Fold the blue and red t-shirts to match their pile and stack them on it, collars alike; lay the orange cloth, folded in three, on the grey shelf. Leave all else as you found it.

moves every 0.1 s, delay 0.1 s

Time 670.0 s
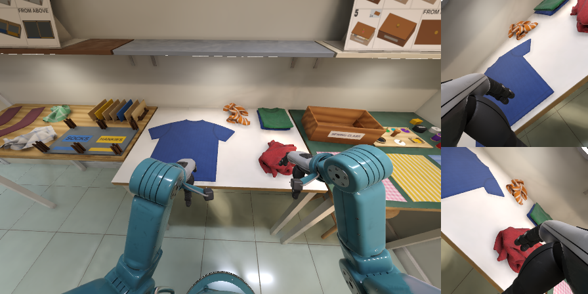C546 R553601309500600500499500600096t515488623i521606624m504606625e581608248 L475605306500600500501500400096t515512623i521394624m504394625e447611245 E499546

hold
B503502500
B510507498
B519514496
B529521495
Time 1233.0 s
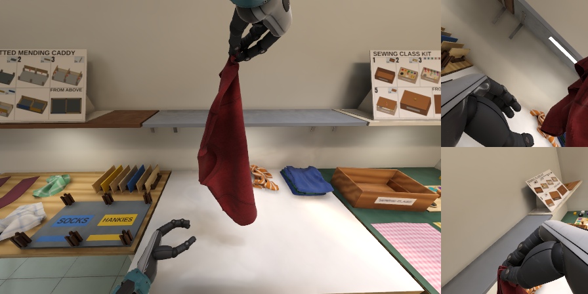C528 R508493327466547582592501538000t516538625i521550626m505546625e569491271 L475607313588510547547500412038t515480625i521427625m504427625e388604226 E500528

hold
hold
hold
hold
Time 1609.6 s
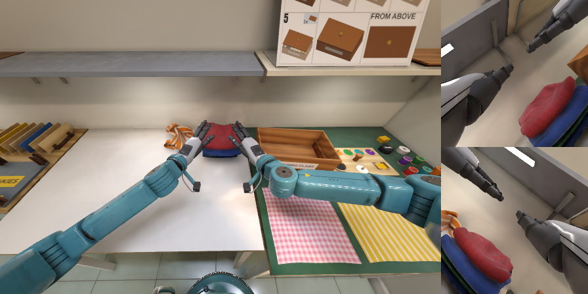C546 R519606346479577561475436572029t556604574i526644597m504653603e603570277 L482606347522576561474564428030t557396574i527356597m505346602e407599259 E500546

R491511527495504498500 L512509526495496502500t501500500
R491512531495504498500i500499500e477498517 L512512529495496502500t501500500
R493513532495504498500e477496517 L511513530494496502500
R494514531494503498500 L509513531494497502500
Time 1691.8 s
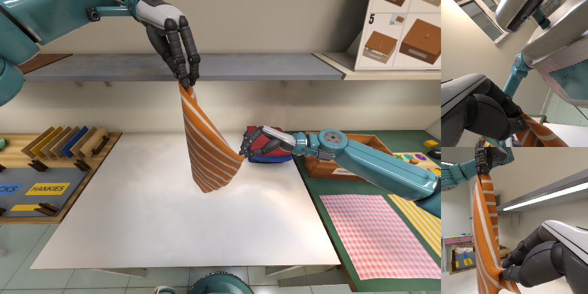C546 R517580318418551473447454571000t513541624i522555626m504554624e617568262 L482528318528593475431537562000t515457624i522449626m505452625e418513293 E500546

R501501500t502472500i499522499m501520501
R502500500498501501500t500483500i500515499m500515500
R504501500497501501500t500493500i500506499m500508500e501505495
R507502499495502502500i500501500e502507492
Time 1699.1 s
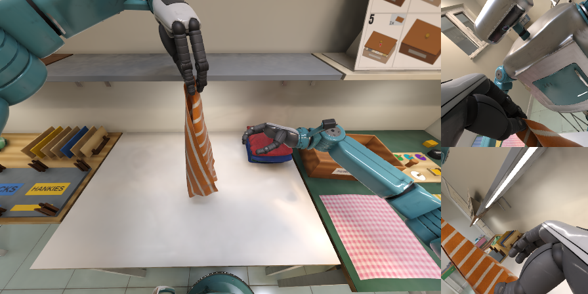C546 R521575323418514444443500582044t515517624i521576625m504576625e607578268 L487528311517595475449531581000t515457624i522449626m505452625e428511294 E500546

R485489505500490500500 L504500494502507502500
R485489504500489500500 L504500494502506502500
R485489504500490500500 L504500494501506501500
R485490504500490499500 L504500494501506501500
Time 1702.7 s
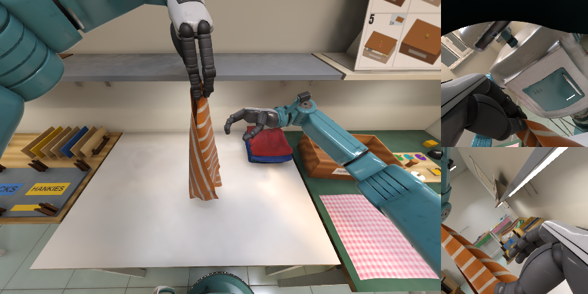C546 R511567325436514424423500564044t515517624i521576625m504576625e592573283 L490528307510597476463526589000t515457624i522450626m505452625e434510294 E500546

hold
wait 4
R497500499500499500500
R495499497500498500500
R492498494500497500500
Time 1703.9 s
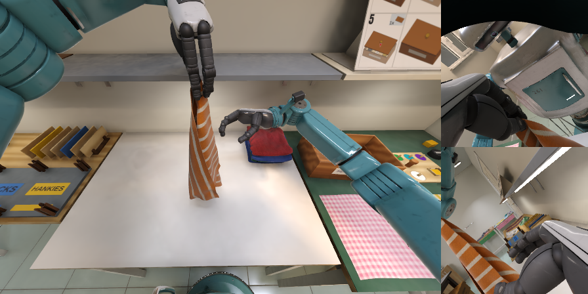C546 R507566321441514420420500559044t515517624i521576625m504576625e589573284 L490528307510597476463526589000t515457624i522450626m505452625e434510294 E500546

R492498490500496500500e498498502
R493498490500495500500e497499502
R494498489500495500500
R495498488500496500500
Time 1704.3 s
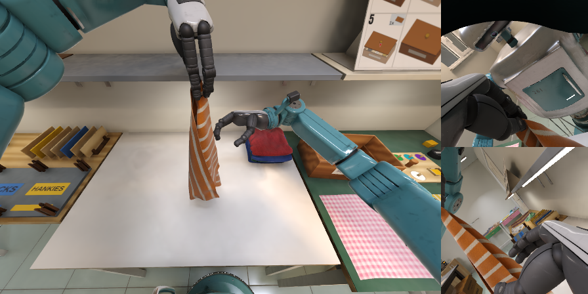C546 R504565317447514416416500554044t515517624i521576625m504576625e588573285 L490528307510597476463526589000t515457624i522450626m505452625e434510294 E500546

R495499488500497500500
R496500488 L500500499
R496500488
R498501488
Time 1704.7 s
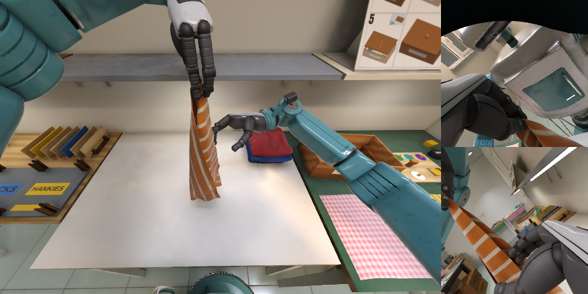C546 R502564311450514415414500551044t515517624i521576625m504576625e589574284 L490528307510597476463526589000t515457624i522450626m505452625e434510294 E500546

R500503488
R502504491
R502503495
R501502498
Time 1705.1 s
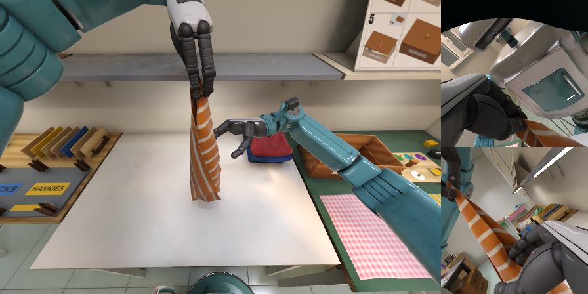C546 R502566307450514415414500551044t515517624i521576625m504576625e591576281 L490528307510597476462526589000t515457624i522450626m505452625e434510294 E500546

hold
hold
hold
hold
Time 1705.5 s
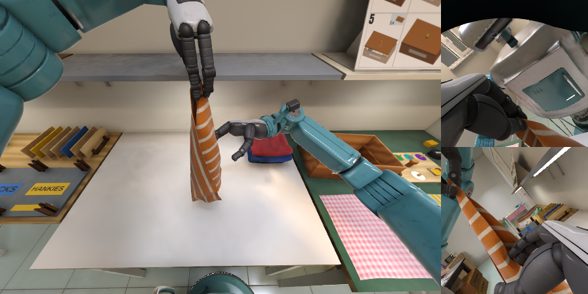C546 R502566307450514415414500551044t515517624i521576625m504576625e591576281 L490528307510597476462526589000t515457624i522450626m505452625e434510294 E500546

hold
hold
hold
hold
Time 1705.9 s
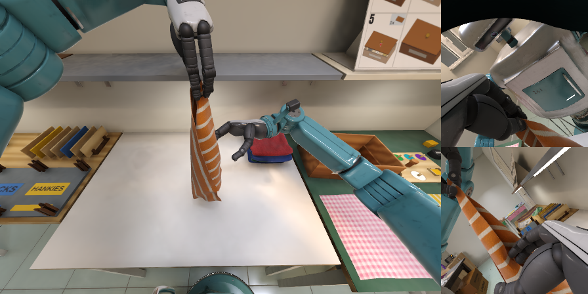C546 R502566307450514415414500551044t515517624i521576625m504576625e591576281 L490528307510597476463526589000t515457624i522450626m505452625e434510294 E500546

hold
hold
hold
hold
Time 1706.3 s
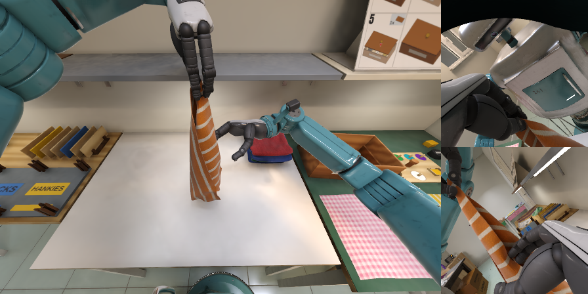C546 R502566307450514415414500551044t515517624i521576625m504576625e591576281 L490528307510597476463526589000t515457624i522450626m505452625e434510294 E500546

hold
hold
hold
hold
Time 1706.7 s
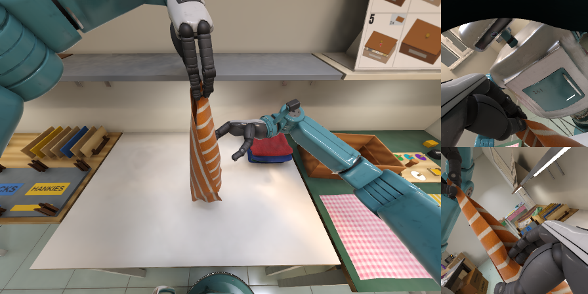C546 R502566307450514415414500551044t515517624i521576625m504576625e591576281 L490528307510597476463526589000t515457624i522450626m505452625e434510294 E500546

hold
hold
hold
hold
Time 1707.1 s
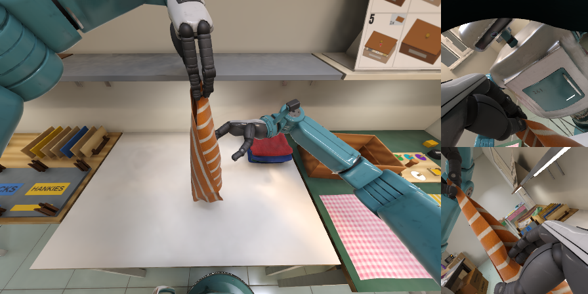C546 R502566307450514415414500551044t515517624i521576625m504576625e591576281 L490528307510597476463526589000t515457624i522450626m505452625e434510294 E500546

hold
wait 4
R498502502
R497505503
R496508504
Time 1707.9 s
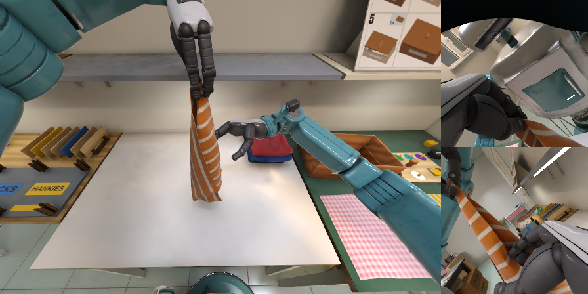C546 R501566307450514415414500551044t515517624i521576625m504576625e590576282 L490528307510597476463526589000t515457624i522450626m505452625e434510294 E500546

R495510504
R496512502
R499513500
R500513500
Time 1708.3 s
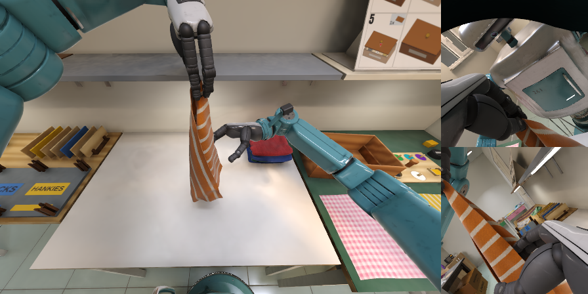C546 R500571309450514415414500551044t515517624i521576625m504576625e588578282 L490528307510597476463526589000t515457624i522450626m505452625e434510294 E500546

R500513500
R501513499
R503512499
R503509499
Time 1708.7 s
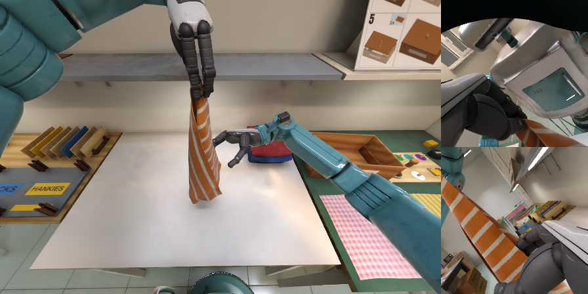C546 R500577308450514415414500551044t515517624i521576625m504576625e588580280 L490528307510597476463526589000t515457624i522450626m505452625e434510294 E500546

R503506499
R501503499
hold
hold
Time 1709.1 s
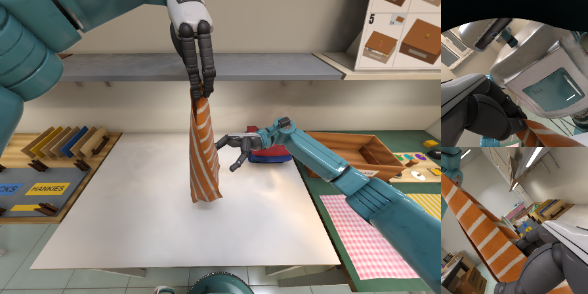C546 R501579308450514415414500551044t515517624i521576625m504576625e588581279 L490528307510597476463526589000t515457624i522450626m505452625e434510294 E500546

R500500500
Re501497501
hold
hold
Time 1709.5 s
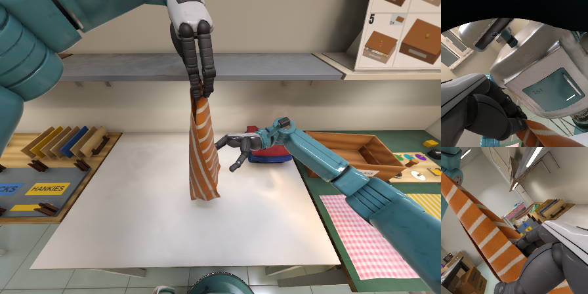C546 R501579308450514415414500551044t515517624i521576625m504576625e588581280 L490528307510597476463526589000t515457624i522450626m505452625e434510294 E500546

hold
hold
hold
hold
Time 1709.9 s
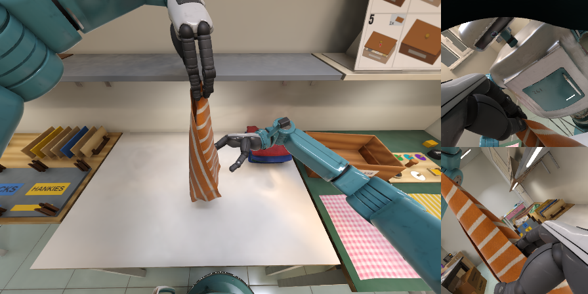C546 R501579308450514415414500551044t515517624i521576625m504576625e588581280 L490528307510597476463526589000t515457624i522450626m505452625e434510294 E500546

hold
hold
hold
hold
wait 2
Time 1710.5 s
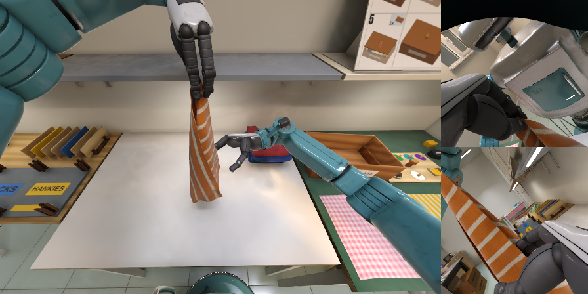C546 R501579308450514415414500551044t515517624i521576625m504576625e588581280 L490528307510597476463526589000t515457624i522450626m505452625e434510294 E500546

hold
hold
hold
hold
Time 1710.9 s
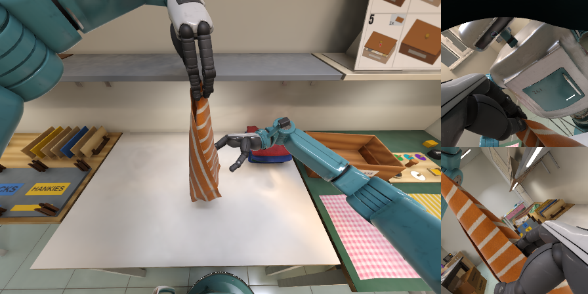C546 R501579308450514415414500551044t515517624i521576625m504576625e588581280 L490528307510597476463526589000t515457624i522450626m505452625e434510294 E500546

hold
hold
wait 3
R501503500
R502505500
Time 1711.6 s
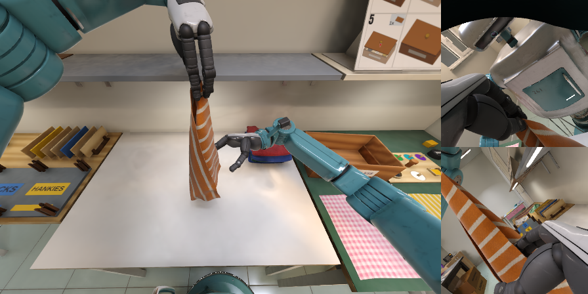C546 R501579308450514415414500551044t515517624i521576625m504576625e588581280 L490528307510597476463526589000t515457624i522450626m505452625e434510294 E500546

R503507500
R503509501
R503511501
R503511500
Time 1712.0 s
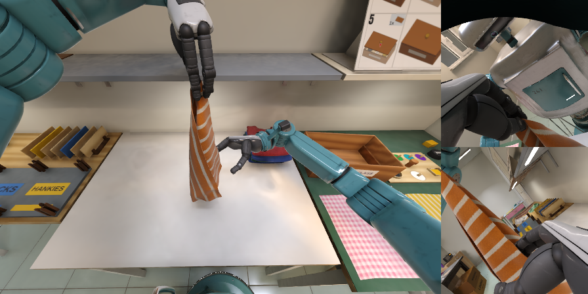C546 R502583308450514415414500551044t515517624i521576625m504576625e588582279 L490528307510597476463526589000t515457624i522450626m505452625e434510294 E500546

R504510500
R504509500
R503508500
R501506500
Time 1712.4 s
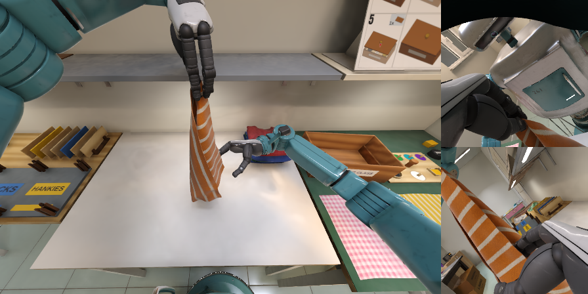C546 R504587308450514415414500551044t515517624i521576625m504576625e588583278 L490528307510597476463526589000t515457624i522450626m505452625e434510294 E500546

hold
R500500500
hold
hold
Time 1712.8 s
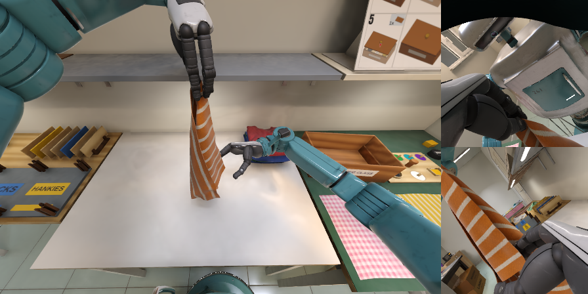C546 R504588308450514415414500551044t515517624i521576625m504576625e588584278 L490528307510597476463526589000t515457624i522450626m505452625e434510294 E500546

R499500500t500505500i500495500m500495500
R498500500
R498500501i500495500
R498500501t500504500i500495500m500495500
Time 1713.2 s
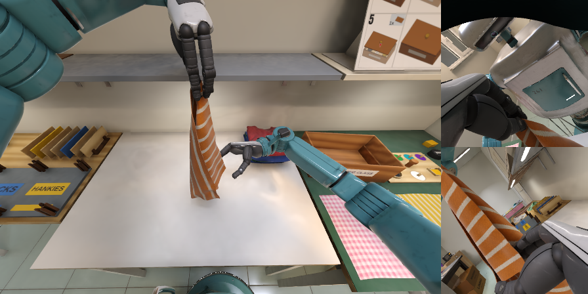C546 R504588308450514415414500551036t515521624i521572625m504572625e588584278 L490528307510597476463526589000t515457624i522450626m505452625e434510294 E500546

R497500501t500503500i500495500m500496500
Rt500503500i500495500m500495500
R498500500t500504500i500495500m500495500
R498501500i500495500m500495500
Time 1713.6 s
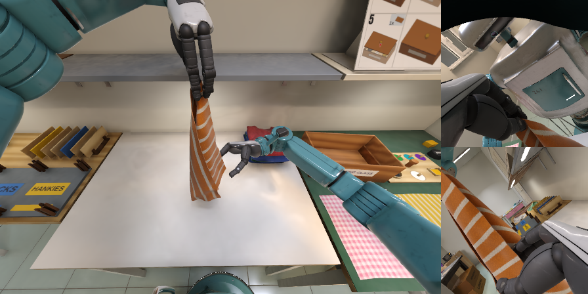C546 R503588309450514415414500551027t516524624i521566625m504567625e587584278 L490528307510597476463526589000t515457624i522450626m505452625e434510294 E500546

R497501501t500504500i500495500m500495500
R497500501t500504500i500495500m500495500
Rt499504500i500495500m500495500
R498500500t499504500i500494500m500495500
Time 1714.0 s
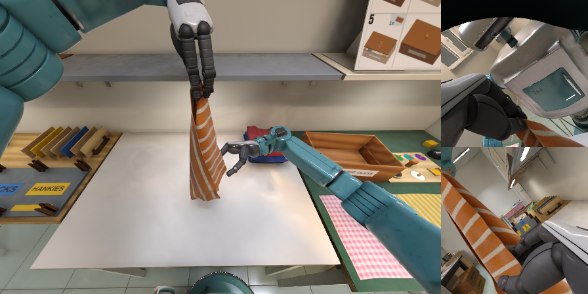C546 R501588309450514415414500551017t516529624i521560626m504561625e586584279 L490528307510597476463526589000t515457624i522450626m505452625e434510294 E500546

R497500501t500504500i500494500m500495500
Rt500505500i500494500m500495500
R499500500t500505500i500494500m500495500
Rt500505500i500494499m500495500
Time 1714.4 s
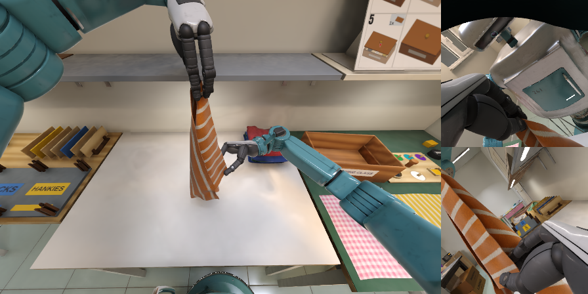C546 R501588309450514415414500551006t515534624i521554626m504555625e585584279 L490528307510597476463526589000t515457624i522450626m505452625e434510294 E500546

Rt500505500i500494498m500495500
Rt500505500m500495500
Rt500506500m500495500
Rt500507499
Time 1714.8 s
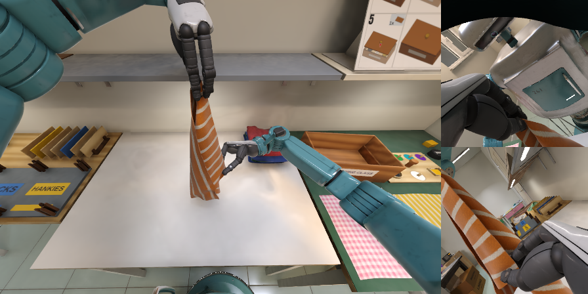C546 R501588309450514415414500551000t515537625i521550625m504550626e585584279 L490528307510597476463526589000t515457624i522450626m505452625e434510294 E500546

Rt501509498i499496499m500497499
Rt502520492i498487495m501493496
Rt503531486i497479491m501489494
Rt504534483i498477489m501488493
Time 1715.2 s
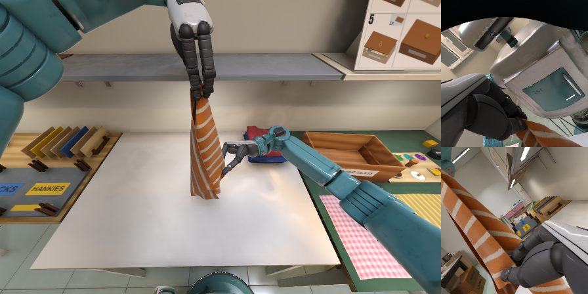C546 R501588309450514415414500551000t515538625i520550626m504548626e585584279 L490528307510597476463526589000t515457624i522450626m505452625e434510294 E500546

hold
hold
B496500500
B483500500
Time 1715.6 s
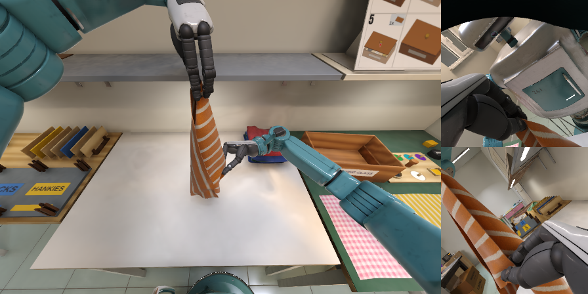C546 R501588309450514415414500551000t515538625i521549625m505548626e585584278 L490528307510597476463526589000t515457624i522450626m505452625e434510293 E500546

B468500500
B456500500
B451500500
B455500501
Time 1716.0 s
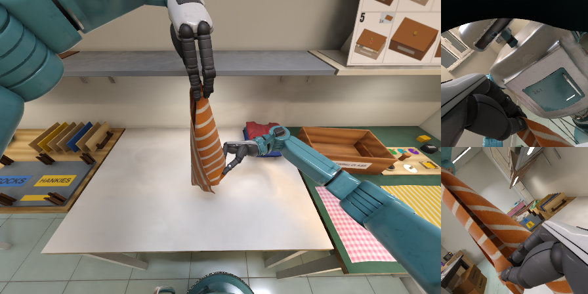C546 R501588309450514415414500551000t515538625i521549625m505548626e585584276 L490528307510597476463526589000t515457624i522450626m505452625e434510291 E500546

B466500501
B483500500
hold
hold
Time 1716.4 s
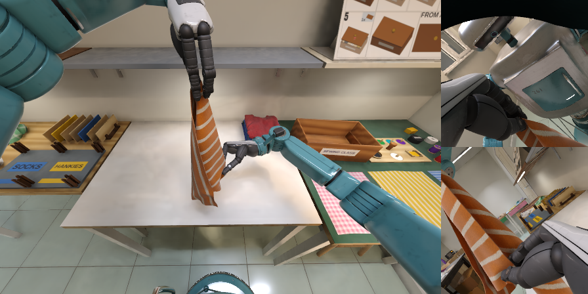C546 R501588309450515415414500551000t515538625i521549625m505548626e585584280 L490528307510597477463526589000t515457624i522450626m505452625e434510295 E500546

hold
hold
hold
hold
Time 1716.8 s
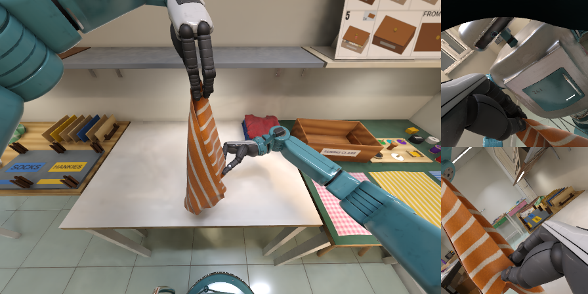C546 R501588309450514415414500551000t515538625i521549625m505548626e585584279 L490528307510597476462526589000t515457624i522450626m505452625e434510294 E500546

hold
hold
hold
hold
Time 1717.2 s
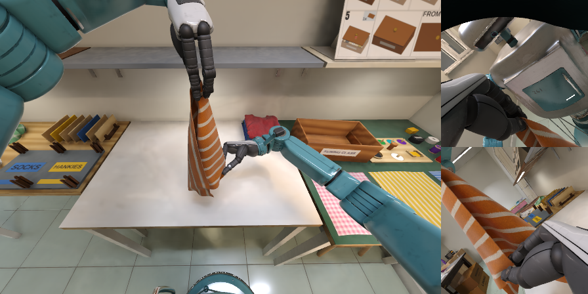C546 R501588309450514415414500551000t515538625i521549625m505548626e585584279 L490528307510597476463526589000t515457624i522450626m505452625e434510294 E500546

hold
hold
hold
hold
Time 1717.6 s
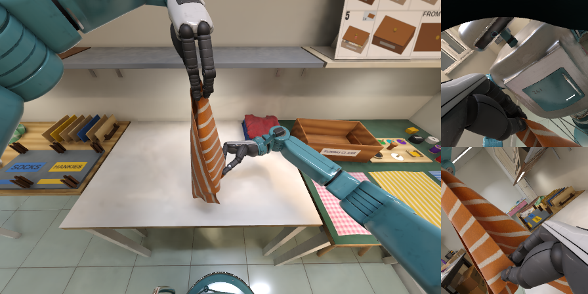C546 R501588309450514415414500551000t515538625i521549625m505548626e585584279 L490528307510597476463526589000t515457624i522450626m505452625e434510294 E500546

hold
hold
hold
hold
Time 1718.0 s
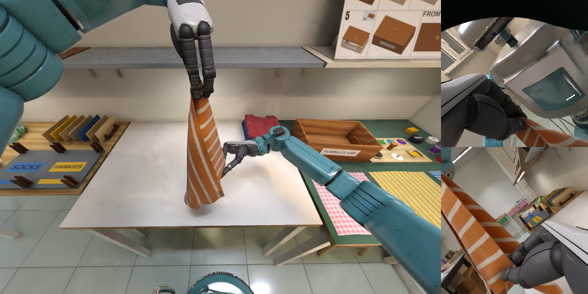C546 R501588309450514415414500551000t515538625i521549625m505548626e585584279 L490528307510597476463526589000t515457624i522450626m505452625e434510294 E500546

hold
hold
hold
hold
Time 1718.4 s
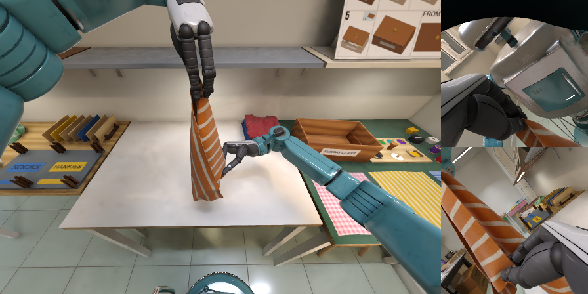C546 R501588309450514415414500551000t515538625i521549625m505548626e585584279 L490528307510597476463526589000t515457624i522450626m505452625e434510294 E500546

hold
hold
hold
hold
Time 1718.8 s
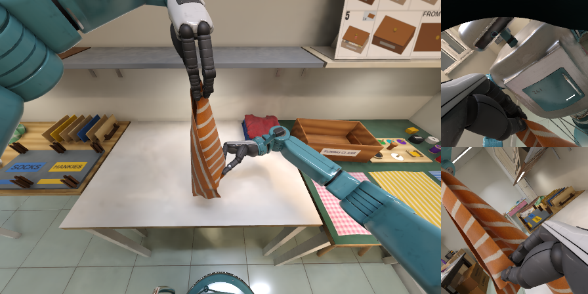C546 R501588309450514415414500551000t515538625i521549625m505548626e585584279 L490528307510597476463526589000t515457624i522450626m505452625e434510294 E500546

hold
hold
hold
hold
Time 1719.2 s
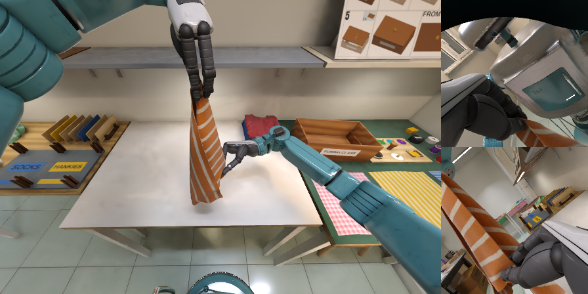C546 R501588309450514415414500551000t515538625i521549625m505548626e585584279 L490528307510597476463526589000t515457624i522450626m505452625e434510294 E500546

hold
hold
hold
hold
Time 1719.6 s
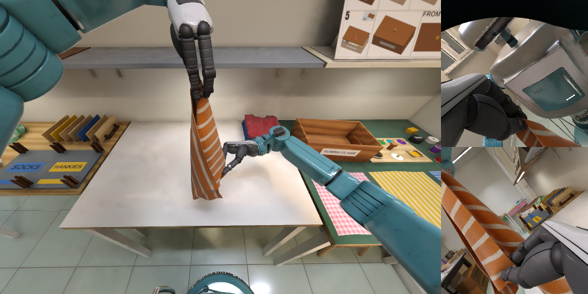C546 R501588309450514415414500551000t515538625i521549625m505548626e585584279 L490528307510597476463526589000t515457624i522450626m505452625e434510294 E500546

hold
hold
hold
hold
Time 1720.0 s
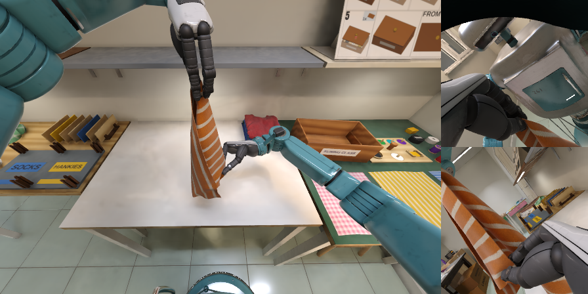C546 R501588309450514415414500551000t515538625i521549625m505548626e585584279 L490528307510597476463526589000t515457624i522450626m505452625e434510294 E500546

hold
hold
R503499500501503499500 L499500501499499500500
R506497500503506498500 L498500502498497499500
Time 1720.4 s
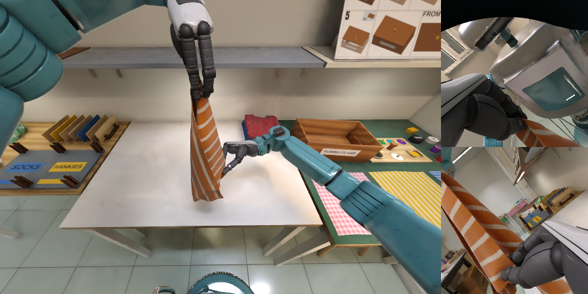C546 R501588309449515415414500551000t515538625i521549625m505548626e587584278 L490528307510597476462526589000t515457624i522450626m505452625e434510294 E500546

R509495500504509498500 L497501503498495499500
R510493501505511497500 L495501504497494499500
R511492501506512496500 L494501505497493499500
R511492501506512496500 L495501505497493498500
